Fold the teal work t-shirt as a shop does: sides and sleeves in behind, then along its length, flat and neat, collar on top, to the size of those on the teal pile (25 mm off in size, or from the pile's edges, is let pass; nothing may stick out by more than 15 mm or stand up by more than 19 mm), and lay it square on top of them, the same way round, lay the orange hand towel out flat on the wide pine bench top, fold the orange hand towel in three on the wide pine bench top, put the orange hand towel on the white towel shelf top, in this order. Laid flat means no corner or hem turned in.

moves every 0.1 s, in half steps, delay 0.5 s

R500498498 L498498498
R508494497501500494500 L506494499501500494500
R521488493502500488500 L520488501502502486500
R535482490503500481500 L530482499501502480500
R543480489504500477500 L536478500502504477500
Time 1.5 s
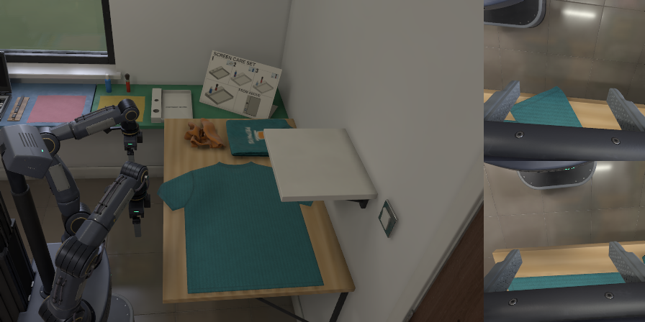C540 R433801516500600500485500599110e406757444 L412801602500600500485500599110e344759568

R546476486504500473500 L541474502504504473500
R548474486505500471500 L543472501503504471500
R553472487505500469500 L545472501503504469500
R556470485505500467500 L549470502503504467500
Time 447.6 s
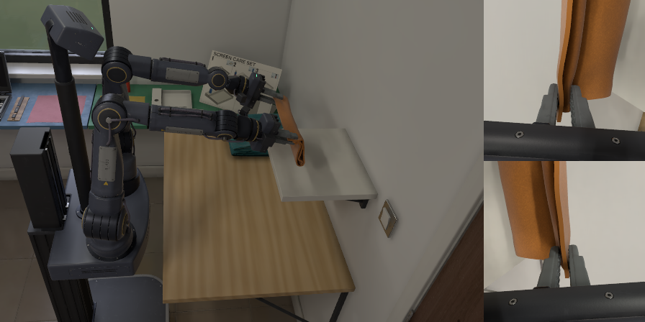C540 R557703523593531521530405506010e424677503 L550703576595531504469595499014e416675565

hold
hold
hold
hold
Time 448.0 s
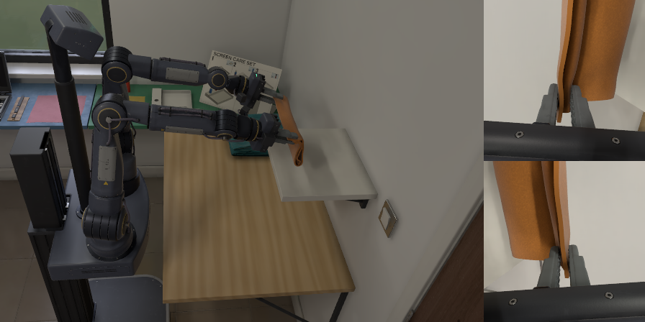C540 R557702523593531521530405506010e425677503 L550703577595531504469595499014e416675565

R518500499 L518500499
R538500498 L538500498
R550502498 L550502498
R550502496 L550502496
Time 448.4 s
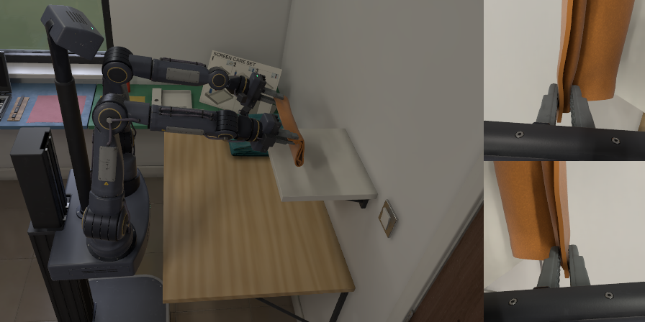C540 R557702523593530521530405506010e425677503 L550703577595531504469595499014e416675565

R548502498 L548502496
R549502500 L550504498
R551504500498502498500 L553508500500502500500
R553508502 L553510502
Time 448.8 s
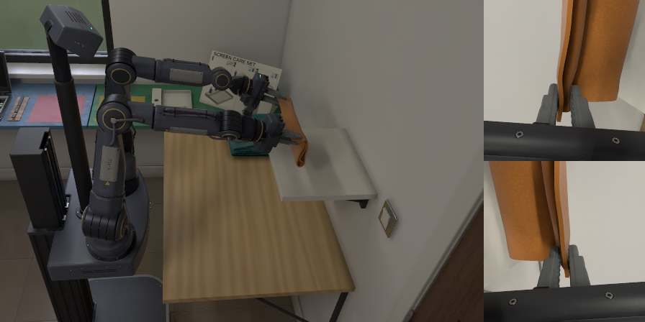C540 R563703523593531521530405507010e432678504 L555703577595531505469595499014e424676564

R554512506500500500500 L554512506
R552514506500500502500 L554514506500500500500
R552520506498500502500 L552520506500500502500
R548526506498500502500 L548526506501500504500
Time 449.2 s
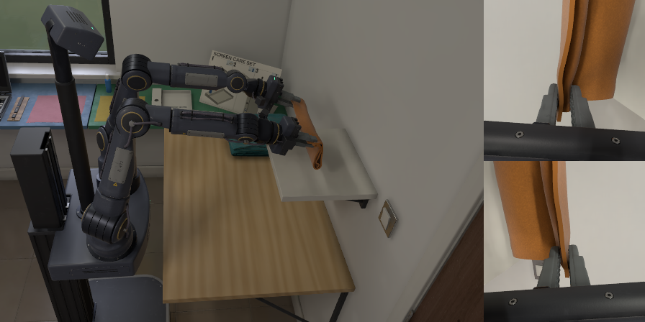C540 R574704523593531521530405507010e443682506 L567704576595531505469595499014e435680563

R531530503499500504500 L531532503499500504500
R512532500499500506500 L510534500499500504500
R496532499499500506500 L494534499501500506500
R486532498499500508500 L486532498499500508500
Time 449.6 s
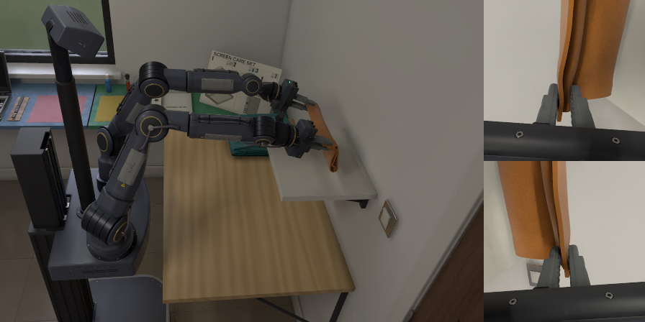C540 R587707524593532520531405507010e456689510 L580708577595532504468595499014e448687563

R475528496498500511500 L475528498500500512500
R467524495496500513500 L465522498500500514500
R458522493496500513500 L459520495500500514500
R456522493496500513500 L459522495498500514500
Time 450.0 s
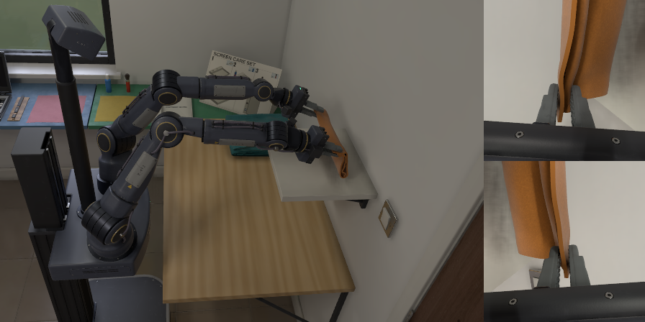C540 R594715525591536520535407508010e461693511 L586715578593536504464593498014e453690563

R459526495498500512500 L461524494500500512500
R461530494498500512500e481494509 L459530495500500512500
R463530494498500511500 L461530496500500510500
R465530496498500511500 L465528496500500510500
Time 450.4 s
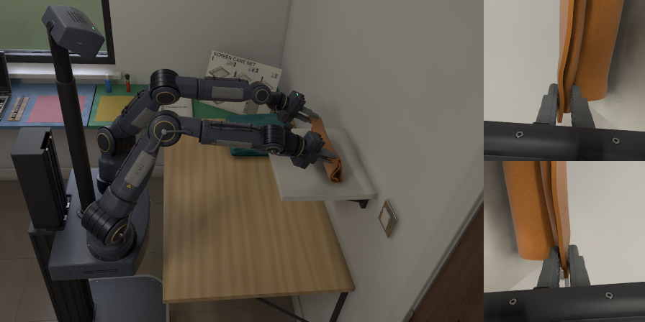C540 R588721524588543519542410510010e457690511 L581721577590544504456590499015e450688562

R467530495497500509500 L467530495500500510500
R471528495497500509500 L471528497499500508500
R475526496497500507500 L475526498499500506500
R479522497499500504500 L479524497501500506500
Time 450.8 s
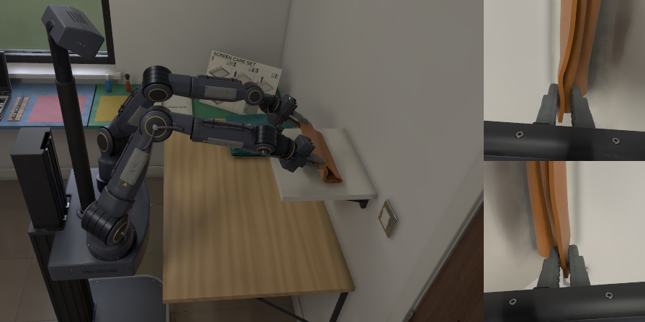C540 R579727523584551519550414511010e451688512 L572728576585552503448585498015e445685561

R481522497499500504500 L479522497501500506500
R483520497499500504500 L484520499
R489512498 L490512500500498502500
hold
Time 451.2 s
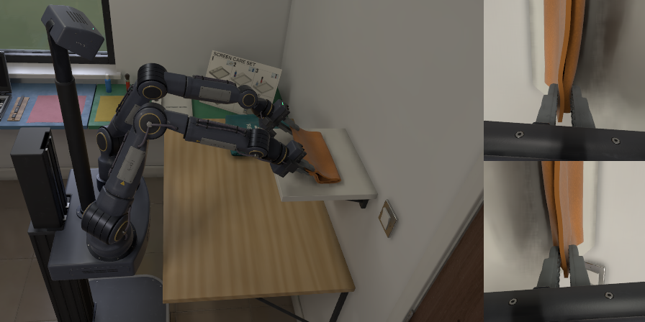C540 R573734522580557518556418513010e448686512 L566734575582557503443582498015e442684561

hold
hold
hold
R500494500500500502516 L500492500500500500510
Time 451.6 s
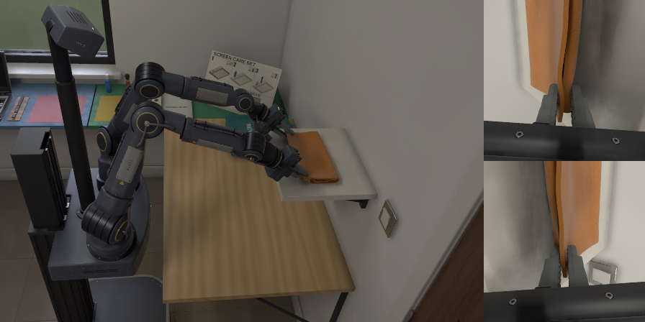C540 R570739522579559517558420513008e447686512 L563739575580560503440580498015e441683560

R504490501500500502524 L502488500500500500517
R504490501 L502488500
R500490500500500500526 L500490500500500500519
R492494499 L494494499500500502500
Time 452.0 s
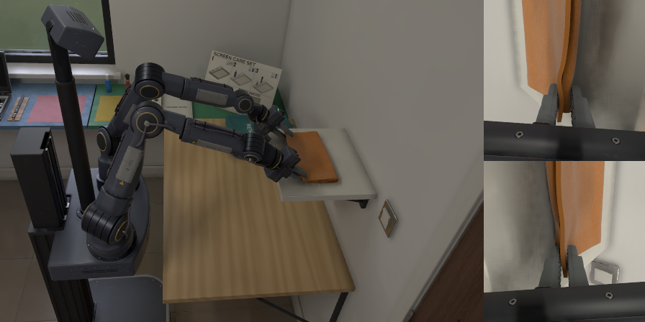C540 R570739522579559517558420513008e447686512 L563739575580560503440580498015e441683560

R486496498498500502500 L486498498501500504500
R475498496499500504500 L475500496499500504500
R465500496499500504500 L467500495499500504500
R459498495499500504500 L461496494501500504500
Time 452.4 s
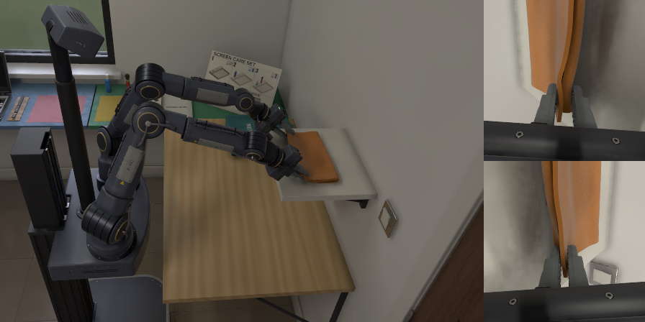C540 R571737522578560517559420513008e448686512 L563737575580560503440580498032e441683559

R459494495499500504500 L458494493501500504500
R463486494 L461486494
R467480497 L467480495
R475470498 L475470498
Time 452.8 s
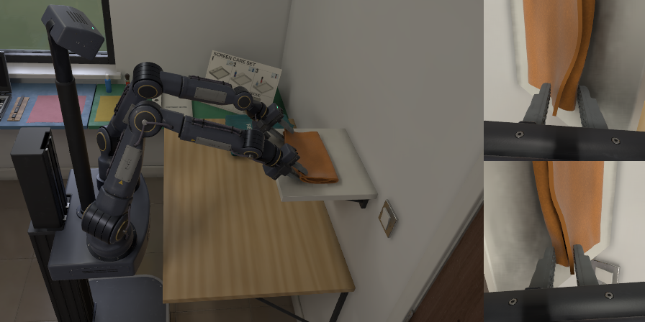C540 R566737521576562517561422514034e444685512 L559737574578563503437578497034e438682559

R483468497 L484468499
R492478499 L491478497
hold
hold
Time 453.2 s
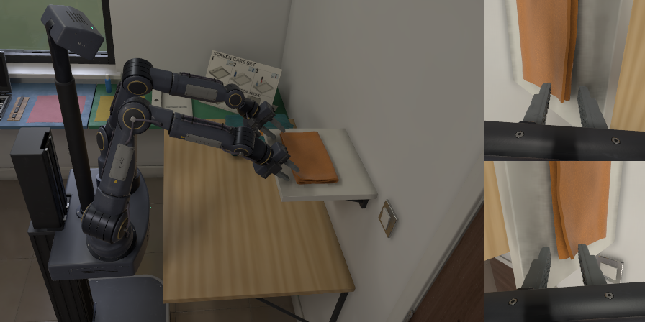C540 R558735520575564517562423514034e437682511 L551735573577564503436577497034e430679559

hold
R512486500499500506500 L509486503499500506500
R529476501498500512500 L523478504500500512500
R545482505496500515500 L542484507501500516500
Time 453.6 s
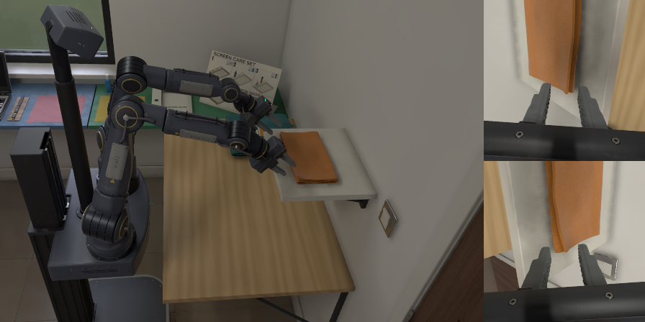C540 R556730520575564517562423514034e434681511 L549731573577564503436577497034e428678558

R552494506496500515500 L550492508499500516500
R545506505496500515500 L546504507499500516500
R533514505498500512500 L535516504500500512500
R517524503499500506500e536524510 L518526501499500506500
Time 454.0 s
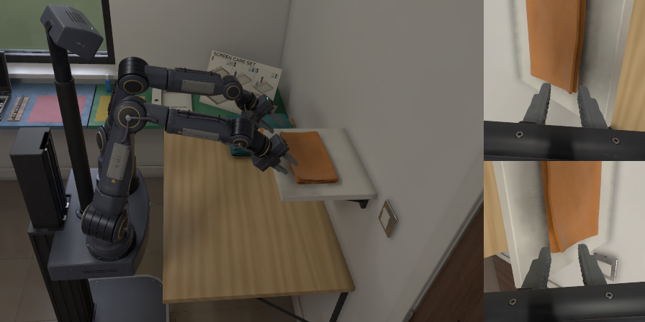C540 R560728520572568516566426515034e439683512 L552728574574568503432574497034e432680558

R504530499 L504530499
R498530498 L496528501
R498526498 L496526499
R498516500500500500500 L498516498
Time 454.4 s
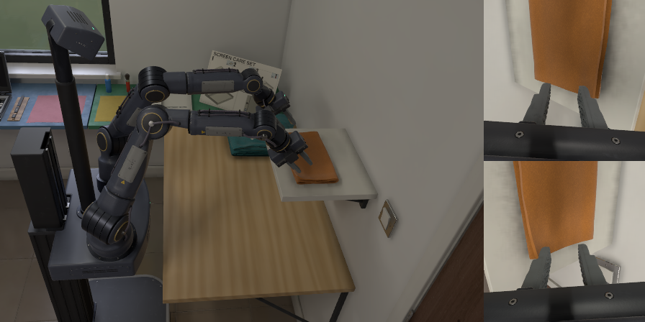C540 R570729522564576514574435517034e454690514 L562729575565576503424565497034e447687558

R498508500 L498508500
L498504500
R498500500 L500502500
R496488501 L498490498
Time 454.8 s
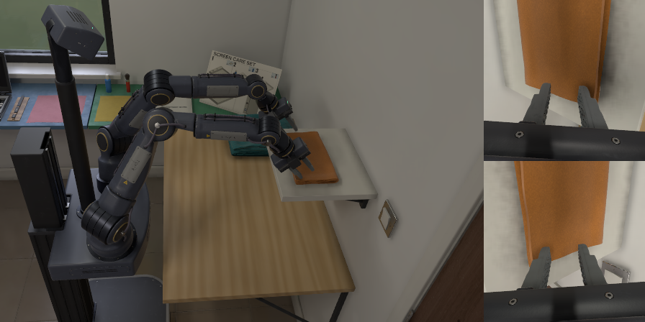C540 R571736522563576514574435517034e455692516 L563736575564577503423564497033e448688558

R494474499500500500503 L496476499500500500503
R486458498501500496500 L486458498501500496500e485492496
R475450496503500491506 L473448498501500492506e469482495
R455452495502500489500 L454450493500500488500e445472497
R442460493502500488500 L444460493500500488500e433468499
